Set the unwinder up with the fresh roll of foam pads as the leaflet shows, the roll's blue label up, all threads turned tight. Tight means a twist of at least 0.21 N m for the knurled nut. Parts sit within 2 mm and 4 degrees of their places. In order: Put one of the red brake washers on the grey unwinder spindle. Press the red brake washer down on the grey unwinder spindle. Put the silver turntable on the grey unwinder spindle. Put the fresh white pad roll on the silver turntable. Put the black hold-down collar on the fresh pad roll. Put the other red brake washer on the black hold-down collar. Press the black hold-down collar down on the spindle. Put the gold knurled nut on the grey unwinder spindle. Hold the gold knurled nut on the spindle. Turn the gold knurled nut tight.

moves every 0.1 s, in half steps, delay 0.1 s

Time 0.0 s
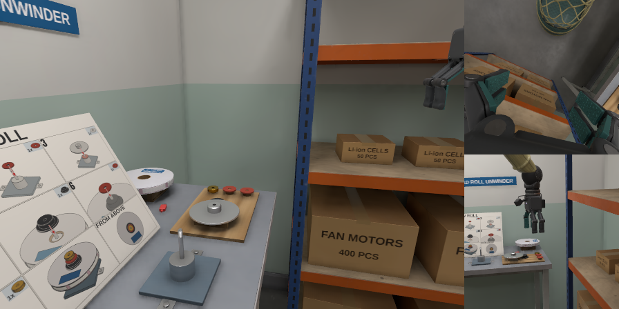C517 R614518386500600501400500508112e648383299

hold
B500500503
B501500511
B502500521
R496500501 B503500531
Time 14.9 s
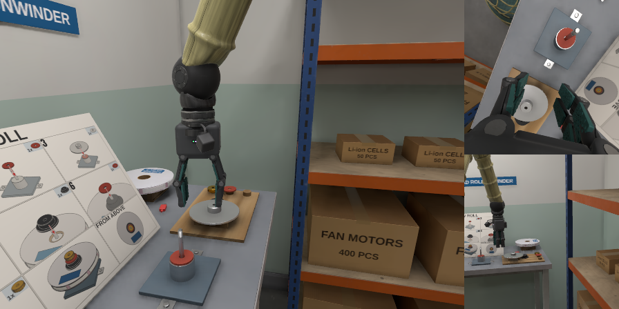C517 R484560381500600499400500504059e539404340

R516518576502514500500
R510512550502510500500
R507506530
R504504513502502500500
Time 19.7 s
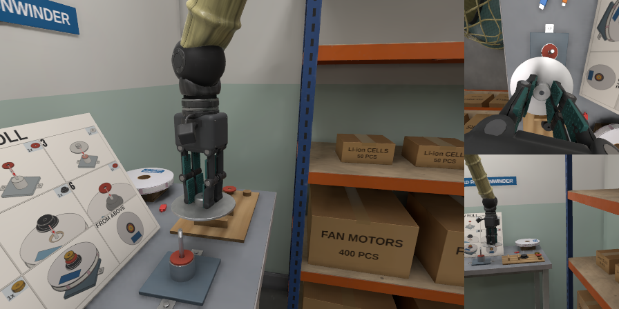C517 R485553368500600499412500547028e537398321

R494500489e500500498
R488500476e501498496
R480502460e502498498
R474502447e504498501
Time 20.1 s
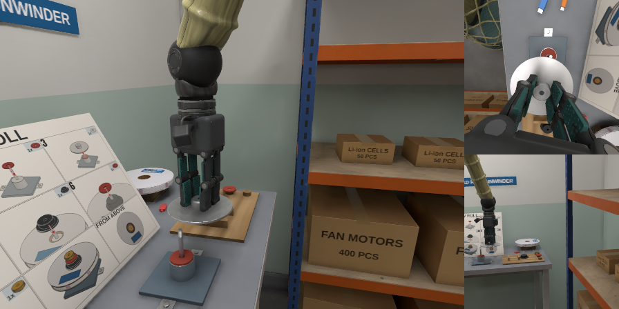C517 R484554365500600500412500547028e537398320

R471502444e501498494
R472502449e500500498
R482504465e498502502
R491508482e495504505
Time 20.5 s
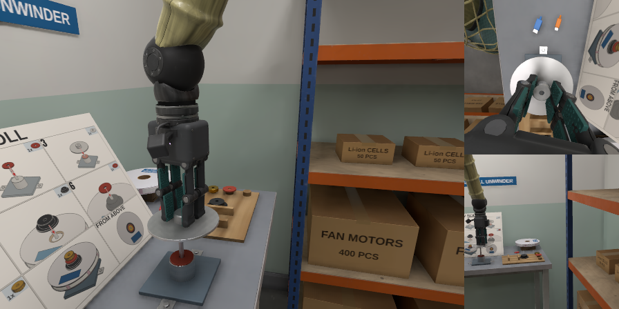C517 R478555353500600500412500547028e537398319

R497512493e496506513
R498514498e497508518
R500514498e499508518
R502510500e499506516
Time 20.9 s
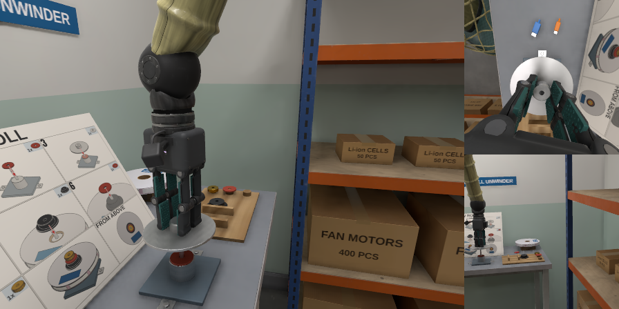C517 R477558352500600499412500547028e536399321

R502506500e500502510
Re499500504
hold
R500498500
R500500500
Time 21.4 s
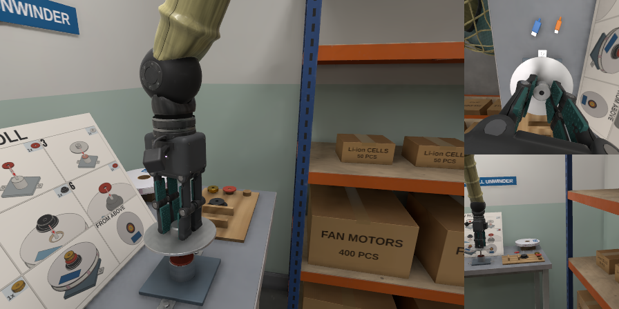C517 R477559352500600499412500547028e535400324

R500508500
R500518500
R500530500
R502538500
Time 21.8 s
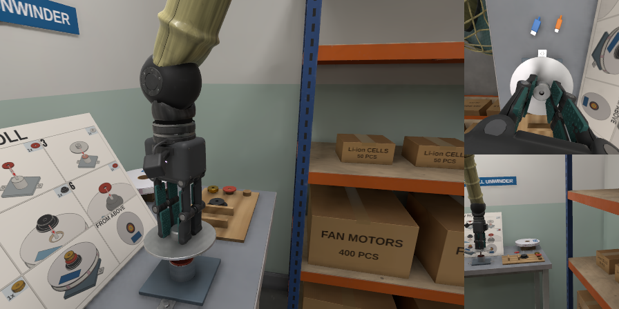C517 R477562352500600499412500547028e534401324

R500536500
R500530500
R500522500502500500500
R502514500
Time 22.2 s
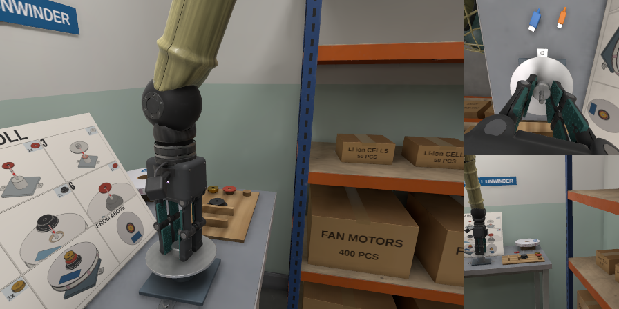C517 R477569352500600499412500547028e529406326

R502508500
hold
hold
R502506500500500500518
hold
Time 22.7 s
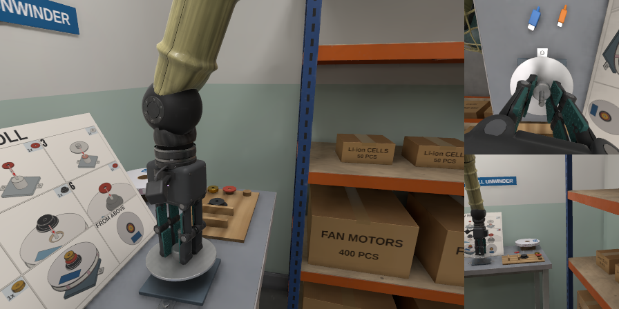C517 R477570352500600500412500547028e528407326

hold
hold
R498498498
hold
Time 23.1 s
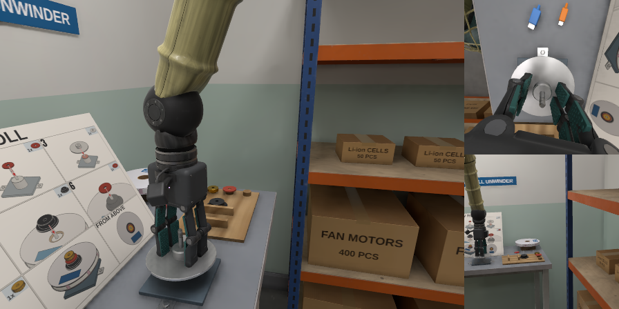C517 R477571352500600500412500547047e528407327

hold
hold
R500486500e510492502
R500470500e521482497
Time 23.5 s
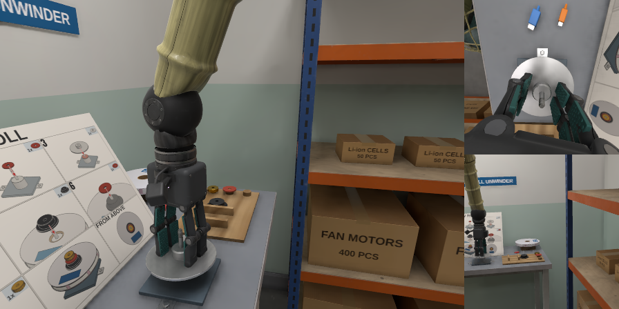C517 R477570352500600500412500547047e528407326

R500442502e536466488
R499422506498502500500e547456487
R498430522491508494500e543472519
R496456538481516491500e531498556
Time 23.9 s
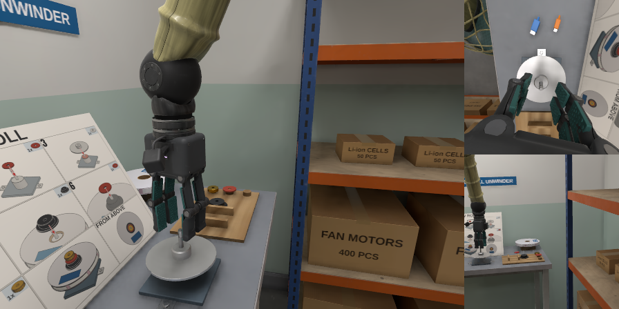C517 R477557353500600499413501548047e535400324

R491482555473522490500
R490494561472524487500
R490498561472524487500
R492498560472524487500
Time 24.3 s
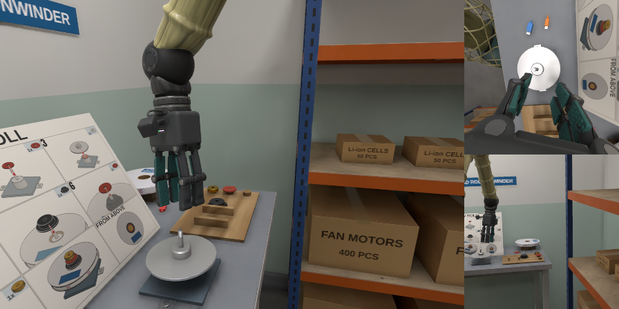C517 R475553366507597477424520561047e540405344

R492500561471524489500
R492500563471524489500
R490498561472524487500
R490498559474524488500
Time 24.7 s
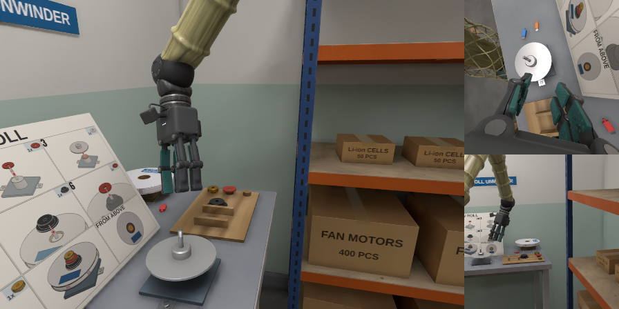C517 R474553378509590458437538567047e541413358

R490498559473524490500
R490498561471524489500
R490498563472524487500
R490500561474524488500
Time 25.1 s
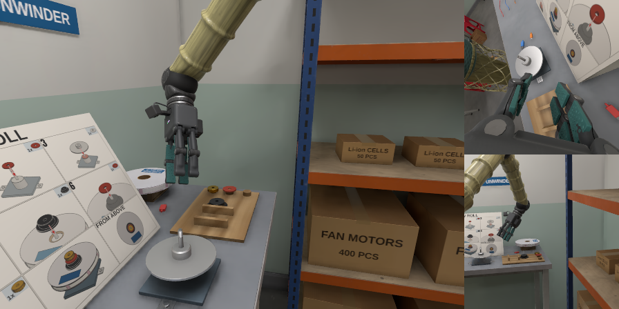C517 R472552392508578438453557567047e542426373

R488500559473524490500
R490500559473524490500
R488504561475528492500
R486506561481532495497
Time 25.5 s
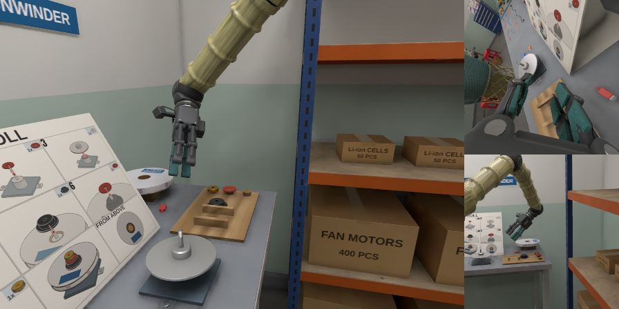C517 R469552405501564423471573561047e542442385

R486506559484536497500
R488506561486538498500
R488510561486538498500
R488510563486536500497
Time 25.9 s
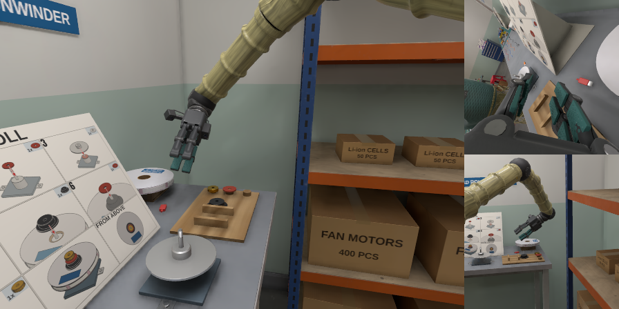C517 R467554419482555418489581557044e547453394

R488510563486536500500
R488510563486538498500
R488510563486538498500
R488508563486538498497
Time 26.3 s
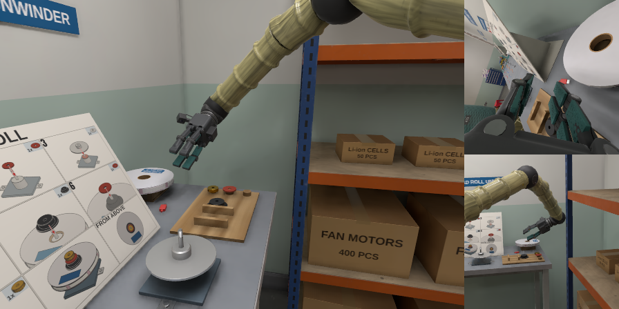C517 R464556434458546421507588547041e554464403

R488510563488538498500
R486510561488538498500
R486510562486538498500
R486508562486538498497
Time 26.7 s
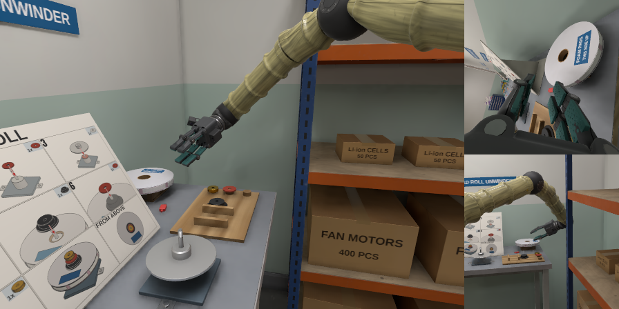C517 R462558446441540430518591537038e558469406

R488510561488536498500
R489506553488532498500
R492504537492524499500
R492504521496516499500
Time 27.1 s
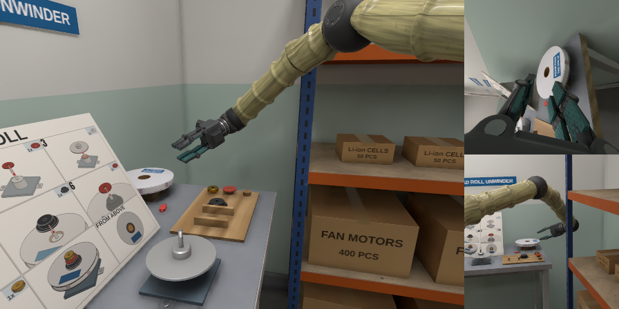C517 R460560459426535442527594522035e562475409

R495500507498508500500
R498500502500504500500
R498498500
R498498498
